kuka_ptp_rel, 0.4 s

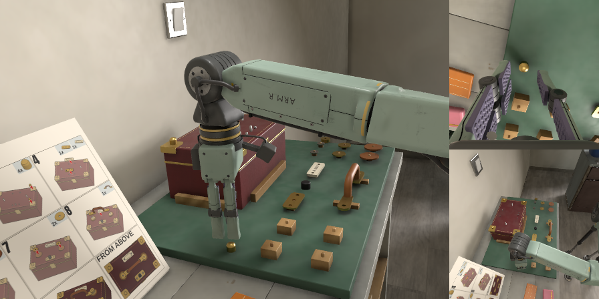R joints -85 98 82 93 81 98 154, 648 331 876, 0 0 -100, 29 -96 0, 35. Torso joints 591. Camera 333 851 1223, 48 -81 -34, -87 -48 -8

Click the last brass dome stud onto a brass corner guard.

PTP_REL {A1 -0.12, A2 -0.53, A3 0.53, A4 0.30, A5 0.52, A6 -0.52, A7 -0.03}
